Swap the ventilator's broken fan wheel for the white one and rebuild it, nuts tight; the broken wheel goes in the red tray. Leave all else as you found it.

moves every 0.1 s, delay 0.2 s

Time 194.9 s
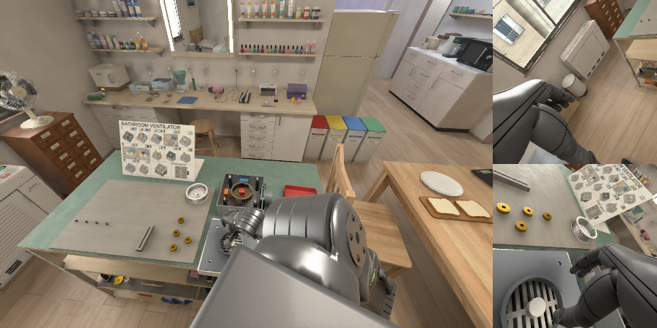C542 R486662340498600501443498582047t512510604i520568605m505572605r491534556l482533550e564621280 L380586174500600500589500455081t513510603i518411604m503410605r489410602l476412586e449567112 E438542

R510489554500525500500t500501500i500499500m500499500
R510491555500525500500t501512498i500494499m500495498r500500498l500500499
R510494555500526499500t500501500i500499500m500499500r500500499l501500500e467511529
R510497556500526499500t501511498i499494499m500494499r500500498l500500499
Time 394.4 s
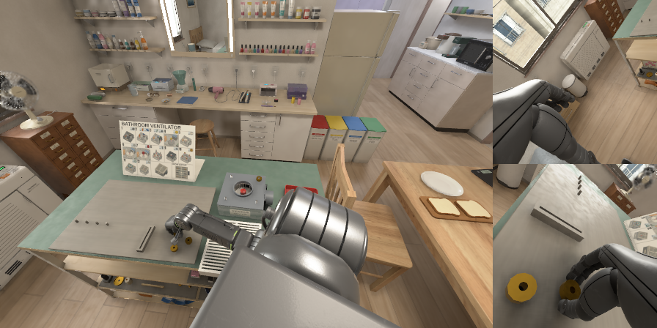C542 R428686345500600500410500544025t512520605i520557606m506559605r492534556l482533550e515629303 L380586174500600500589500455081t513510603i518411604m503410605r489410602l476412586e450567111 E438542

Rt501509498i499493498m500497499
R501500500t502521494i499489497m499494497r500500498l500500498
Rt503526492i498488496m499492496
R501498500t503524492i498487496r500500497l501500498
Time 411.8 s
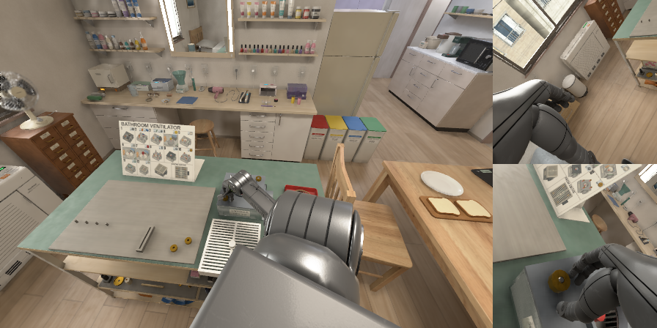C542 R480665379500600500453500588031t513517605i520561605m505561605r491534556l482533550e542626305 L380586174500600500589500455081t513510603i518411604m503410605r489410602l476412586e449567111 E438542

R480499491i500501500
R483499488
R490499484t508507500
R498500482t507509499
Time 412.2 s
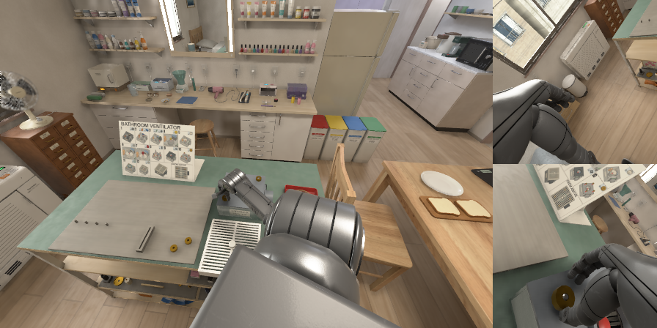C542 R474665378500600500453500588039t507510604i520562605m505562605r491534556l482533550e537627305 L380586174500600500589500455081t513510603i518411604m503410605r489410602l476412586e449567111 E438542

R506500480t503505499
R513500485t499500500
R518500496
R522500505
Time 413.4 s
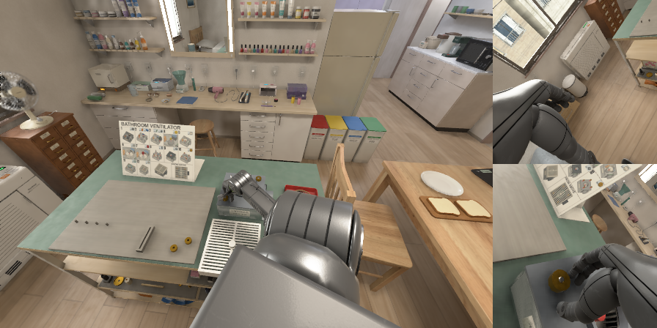C542 R479665379500600500453500588031t513517604i520561605m505561605r491534556l482533550e541625305 L380586174500600500589500455081t513510603i518411604m503410605r489410602l476412586e449567111 E438542

R481500491i500501500
R483499488t506503500
R490500484t509507500
R498500481t508509500
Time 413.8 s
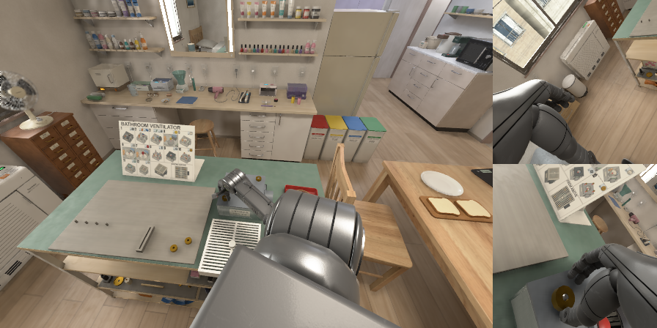C542 R475665379500600500453500588038t506511604i520562605m505562605r491534556l482533550e539626305 L380586174500600500589500455081t513510603i518411604m503410605r489410602l476412586e449567111 E438542

R506500480t503505500
R513500485t499500500
R518499496
R522500506
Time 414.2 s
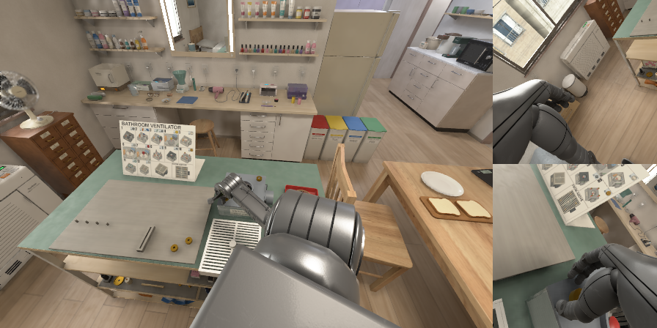C542 R474665372500600500453500588031t515518604i520562605m505562605r491534556l482533550e541628301 L380586174500600500589500455081t513510603i518411604m503410605r489410602l476412586e450567111 E438542

R526501510t499499500m499495499
R523501513m499492499
R513501515m499492499
R500500512i498493499m500497499
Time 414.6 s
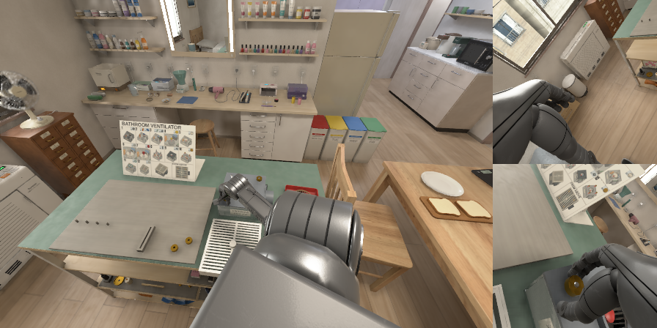C542 R479665373500600500453500588037t513517604i521566605m506568606r491534556l482533550e544627301 L380586174500600500589500455081t513510603i518411604m503410605r489410602l476412586e450567111 E438542

R488499504i499493499m500501500
R484499497i500498500
R488500496
Ri500501500
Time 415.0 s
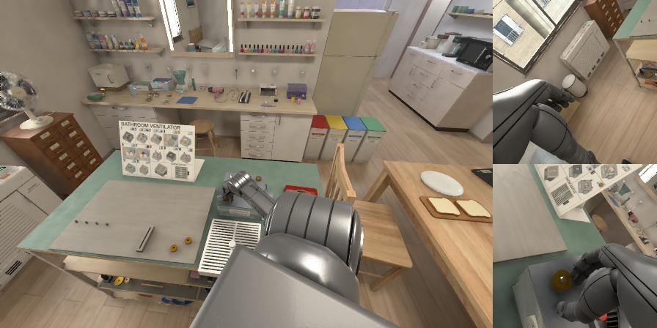C542 R479665377500600500453500588032t513517604i520561605m505561605r491534556l482533550e542626303 L380586174500600500589500455081t513510603i518411604m503410605r489410602l476412586e449567111 E438542

Ri500501500
hold
hold
R501499507
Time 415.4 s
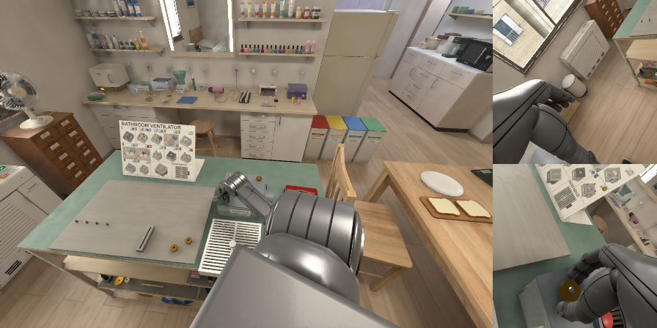C542 R477665376500600500453500588032t513517604i520562605m505562605r491534556l482533550e541626303 L380586174500600500589500455081t513510603i518411604m503410605r489410602l476412586e450567111 E438542

R499499512
R491499508
R483500499
R486500489t500504500
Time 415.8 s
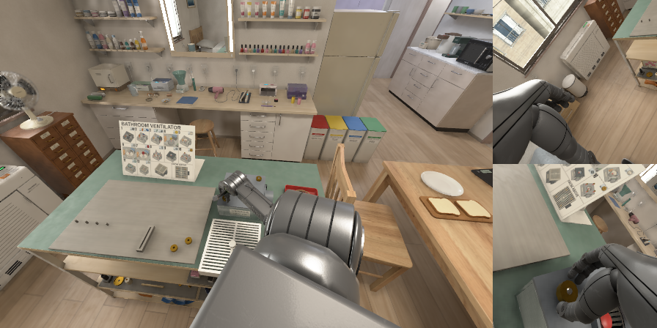C542 R477665378500600500453500588033t513516604i520562605m505562605r491534556l482533550e541626304 L380586174500600500589500455081t513510603i518411604m503410605r489410602l476412586e450567111 E438542

R493500483t502507500
R502500480t502507499
R509500481t501502500
R515500490
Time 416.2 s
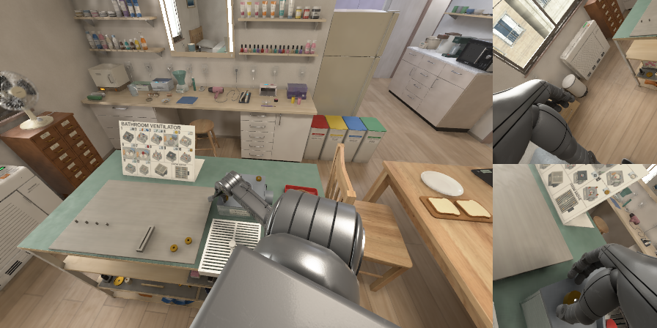C542 R473665375500600500453500588033t512516605i520562605m505562605r491534556l482533550e539627302 L380586174500600500589500455081t513510603i518411604m503410605r489410602l476412586e450567111 E438542

R520499501t500499500
R524500509t500499500
R526501512m499493499
R518501514m498491498
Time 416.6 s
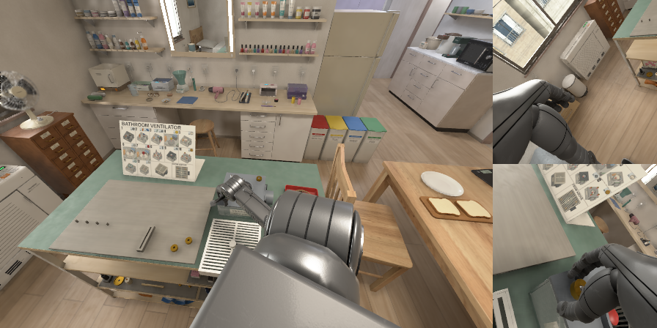C542 R476665372500600500453500588035t513517604i520562605m507568606r491534556l482533550e542627300 L380586174500600500589500455081t513510603i518411604m503410605r489410602l476412586e450567112 E438542

R508500516i498494500m499492499
R497500518i498491500m500498500
R489499517i499496500m500501501
R484500509i500499500m500502500
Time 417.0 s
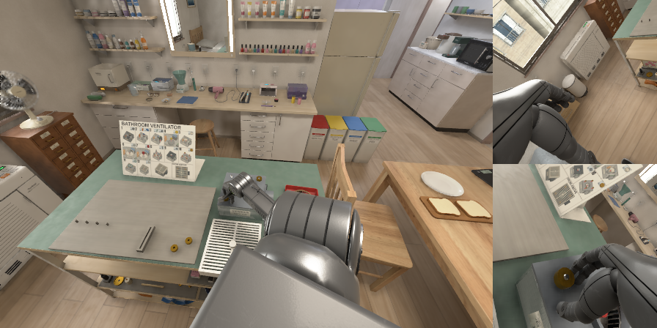C542 R481665377500600500453500588032t513517604i520563605m505560605r491534556l482533550e544625303 L380586174500600500589500455081t513510603i518411604m503410605r489410602l476412586e449567111 E438542

R482500499i500501500m500502500
R481500493
R481499490i500501500
R486499486t509504501
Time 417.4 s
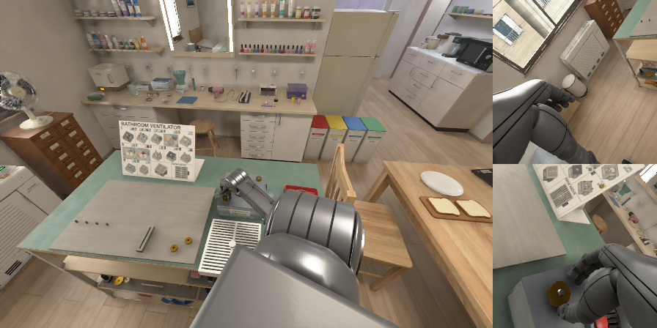C542 R477665380500600500453500588034t509514604i520561605m505562605r491534556l482533550e541626306 L380586174500600500589500455081t513510603i518411604m503410605r489410602l476412586e450567111 E438542

R493499482t511508500
R502500480t508509500
R509500481t501502500
R516500490t498499500
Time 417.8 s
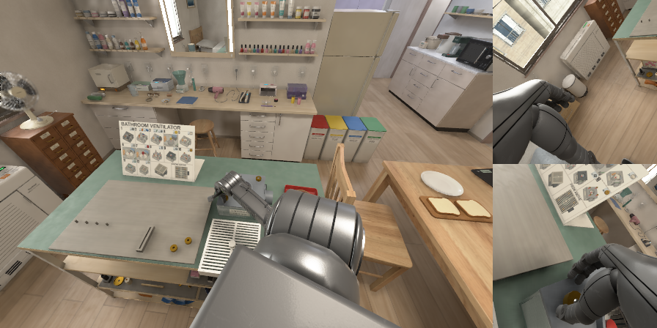C542 R472665376500600500453500588034t513515605i520562605m505562605r491534556l482533550e538627304 L380586174500600500589500455081t513510603i518411604m503410605r489410602l476412586e449567111 E438542

R521499501t497498500
R524500509
R526501511m498493499
R522501508m499490499
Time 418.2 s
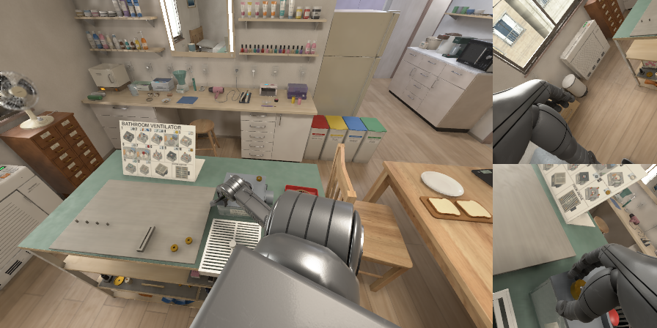C542 R476665372500600500453500588035t514517605i520562605m507568606r491534556l482533550e542627300 L380586174500600500589500455081t513510603i518411604m503410605r489410602l476412586e450567111 E438542

Rm499490498
Ri498491499m500497499
Ri498489499m500502500
Ri499490499
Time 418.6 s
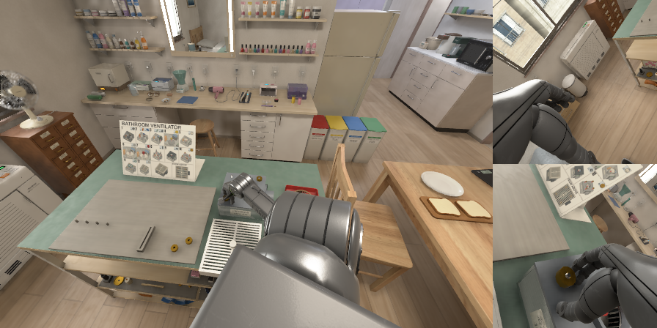C542 R482665374500600500453500588036t513516605i521570606m505560605r491534556l482533550e547626301 L381586174500600500589500454081t513510603i518411604m503410605r489410602l476412586e450567111 E438542

Ri499491499
R498499502i500491498
R495499508i500491498
R492499513i500491498
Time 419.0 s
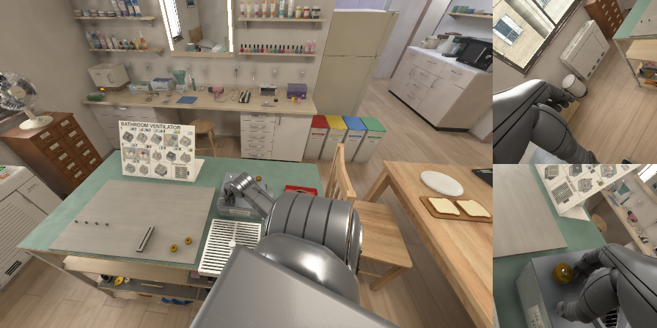C542 R483665375500600500453500588034t513516605i519564606m505562605r491534556l482533550e546626301 L380586174500600500589500455081t513510603i518411604m503410605r489410602l476412586e450567111 E438542

R489499517i500494499
R486499513
R484500504i501504501
R482500495i501506501
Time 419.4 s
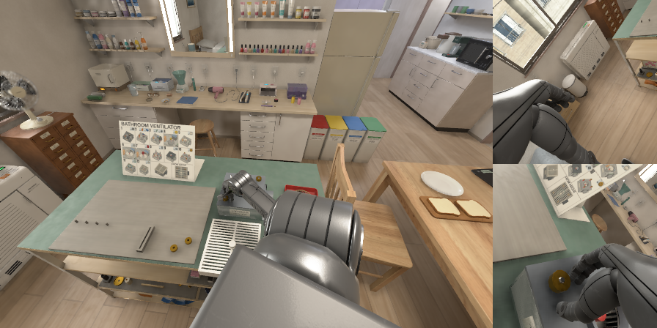C542 R480665379500600500453500588029t513516605i519555604m505562605r491534556l482533550e542625305 L380586174500600500589500455081t513510603i518411604m503410605r489410602l476412586e449567111 E438542

R480500491i501506501
R483499488t505504500
R490499484t509506500
R498499481t509509500
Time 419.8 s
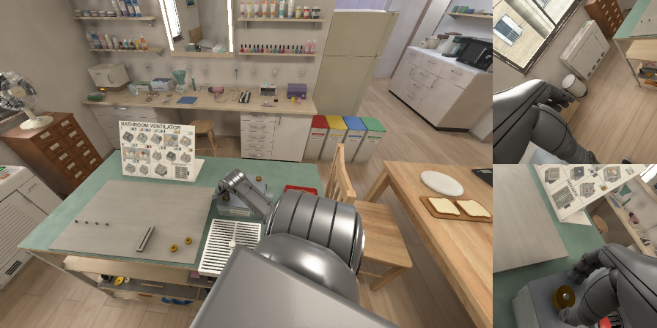C542 R474665378500600500453500588038t504511604i520561605m505562605r491534556l482533550e538626305 L380586174500600500589500455081t513510603i518411604m503410605r489410602l476412586e449567111 E438542

R506500480
R512500485t500501500
R518500496t498499500
R522500506t498498500
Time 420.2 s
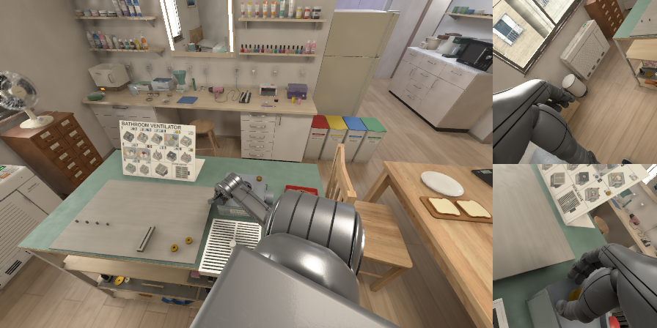C542 R474665372500600500453500588031t515518604i520562605m505562605r491534556l482533550e541627301 L380586174500600500589500455081t513510603i518411604m503410605r489410602l476412586e450567111 E438542

R526500511
R524501514m498492499
R514500516m499491498
R501500512i497493500
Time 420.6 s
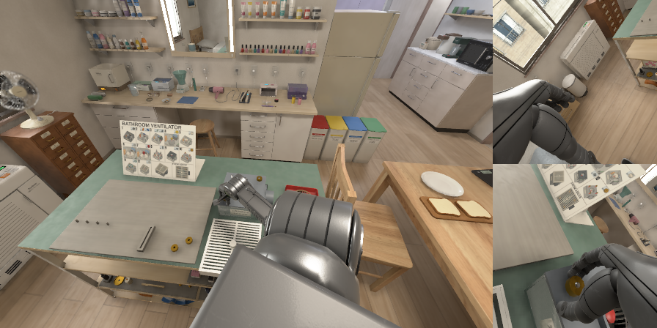C542 R479665373500600500453500588037t513517604i521565605m506569606r491534556l482533550e545626301 L381587174500600500589500455081t513510603i518411604m503410605r489410602l476412586e450567111 E438542

R488499504i498493500m500499500
R484500497500491500500i499497500m500502501
R488501496500476500500i500500499
R495500497500461500500i500502500
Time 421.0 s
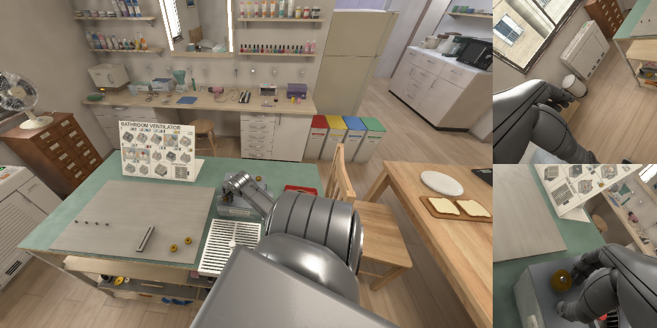C542 R479665377500600500453500588032t513517604i520562605m505560604r491534556l482533550e543626303 L380586174500600500589500455081t513510603i518411604m503410605r489410602l476412586e449567111 E438542

R500500499500453501500
R502499500500450501500
R502499501500449501500
R502498501500457501500
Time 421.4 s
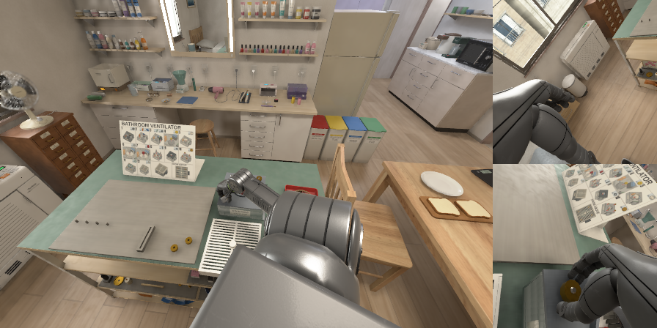C542 R477666376501600500421501562033t513516604i519562605m505562605r491534556l482533550e552617315 L380586174500600500589500454081t513510603i518411604m503410605r489410602l476412586e450567111 E438542

R501498501500473501500
hold
hold
hold
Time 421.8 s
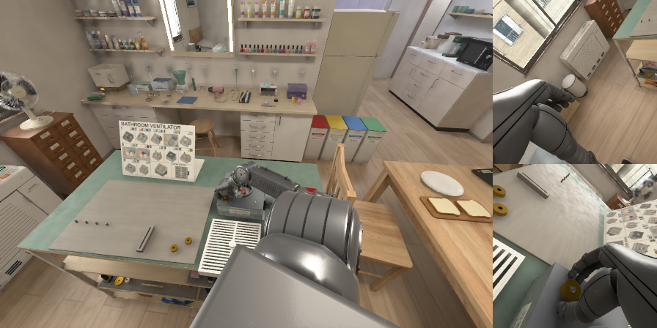C542 R477666375500600500403500524033t513516604i519563605m505562605r491534556l482533550e553610323 L380586174500600500589500455081t513510603i518411604m503410605r489410602l476412586e449567111 E438542

hold
hold
hold
R501500500t500505500i501495500m500495500
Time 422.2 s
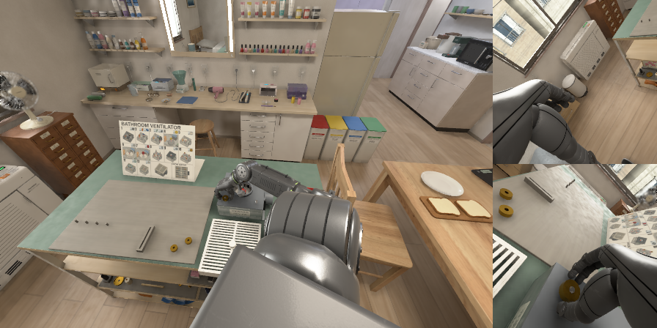C542 R477665376500600500402500521033t513516604i519563605m505562605r491534556l482533550e553609324 L380586174500600500589500455081t513510603i518411604m503410605r489410602l476412586e449567111 E438542

hold
Rt500505500i500495500m500495500
R501500500500501500500t500504500i500495500m500495500
Rt500499500i500495500m500495500
R501500500500503500500t499500500i500499500m500499500
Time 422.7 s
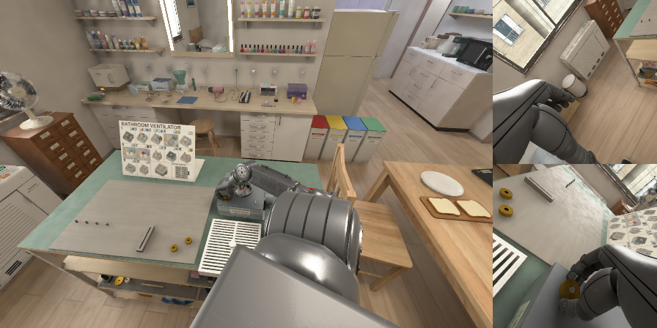C542 R477666376500600500402500521023t513521605i520557606m505557606r491534556l482533550e553609324 L380586174500600500589500455081t513510603i518411604m503410605r489410602l476412586e449567111 E438542

R501500499500506500500t500512497i499495498m500495497r500500499l500500499
R501500499500512500500t502524492i498491496m500490495r500500497l500500498
R501499499500525500500t503530488i498486495m499486493
R501499500500536501500t504528489i498487496l501500498e496521474
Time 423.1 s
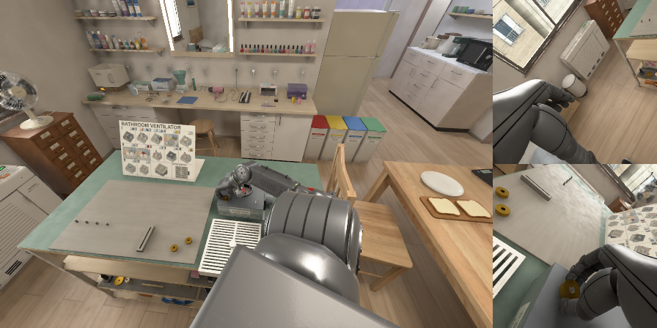C542 R477666376500600500404500527020t512523604i520555605m505556605r491534555l482533549e554610322 L380586174500600500589500455081t513510603i518411604m503410605r489410602l476412586e450567111 E438542

R501499501500532501500m499485494r500500498l501500498
R501499501r500500498
Rt507527489r500500498l500500498
hold
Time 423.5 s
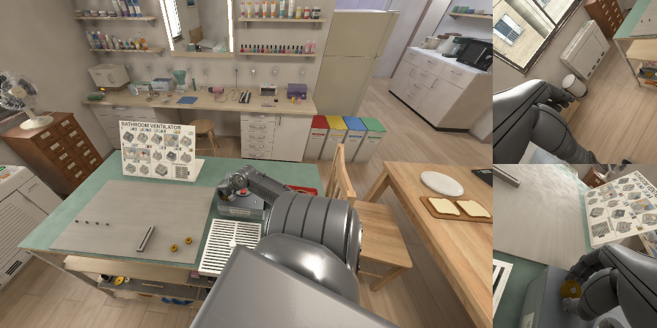C542 R477666376500600500418500557019t510523604i520554605m505556605r492533552l483533547e553616316 L380587174500600500589500455081t513510603i518411604m503410605r489410602l476412586e450567112 E438542

R502499501500501500500t509528489m499484493r500500498l500500498
hold
hold
Ri497487495r500501498l500501499
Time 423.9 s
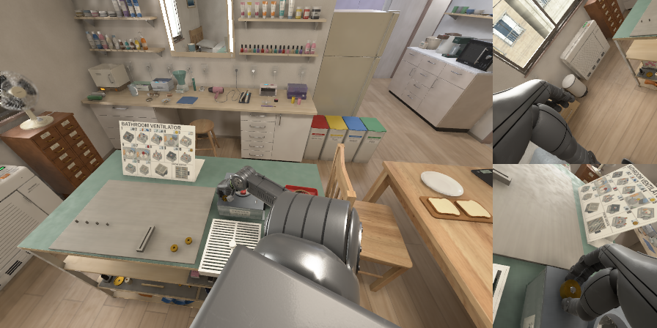C542 R477666376500600500419500558018t510524604i521554605m504556605r492533550l482533545e553616315 L380586174500600500589500455081t513510603i518411604m503410605r489410602l476412586e450567111 E438542

R501499500500510500500
R501499500500529500500
R501499500500536500500
R501499501501528500500
R501499501501515500500t509527488i497486495m501486494r500501499l500501499
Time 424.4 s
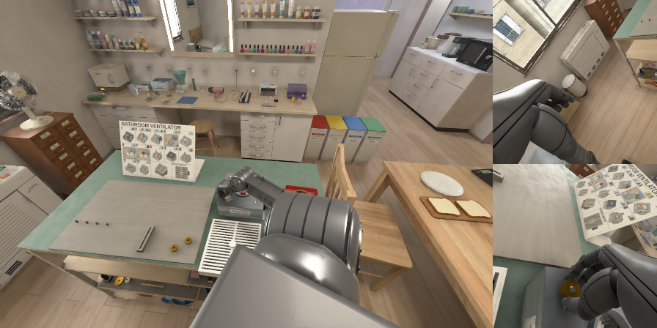C542 R477666376500600499425500566018t511524604i521554605m503555605r492534548l482534544e551618313 L380586174500600500589500455081t513510603i518411604m503410605r489410602l476412586e450567111 E438542

hold
hold
hold
R501499500500519500500t511528488r500501500
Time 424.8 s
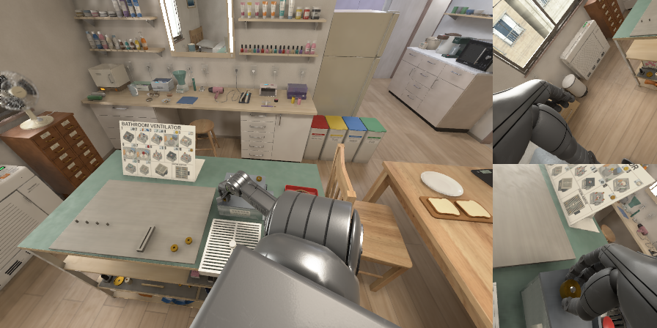C542 R477666376499600500444500583018t510524604i521554605m504555605r492535547l482535543e547623307 L380587174500600500589500455081t513510603i518411604m503410605r489410602l476412586e450567111 E438542

R501499500500536500500
R501499500500535500500
R501499500500522500500
hold
